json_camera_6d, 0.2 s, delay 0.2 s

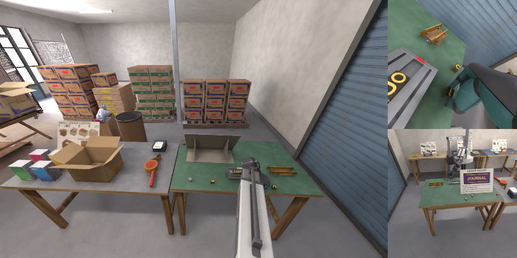R 436 376 860, 0 86 51, 99 7 -12, 8, tips 15 28 122, 15 65 123, 6 36 87, -9 32 78, -18 32 70. Base. Camera 786, 0 -86 -51
{"arm": {"position": [0.436, 0.376, 0.860], "rotation": [0.140, -0.505, 0.852, 0.990, 0.073, -0.119], "gripper": 0.008, "thumb": [0.015, 0.028, 0.122], "index": [0.015, 0.065, 0.123], "middle": [0.006, 0.036, 0.087], "ring": [-0.009, 0.032, 0.078], "little": [-0.018, 0.032, 0.070]}, "base": [0.000, 0.000, 0.000]}

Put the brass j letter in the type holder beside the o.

{"arm": {"position": [0.435, 0.353, 0.849], "rotation": [0.105, -0.508, 0.855, 0.994, 0.056, -0.089], "gripper": 0.000, "thumb": [0.016, 0.045, 0.117], "index": [0.018, 0.047, 0.118], "middle": [0.007, 0.033, 0.080], "ring": [-0.009, 0.030, 0.072], "little": [-0.016, 0.030, 0.063]}, "base": [0.000, 0.000, 0.000]}
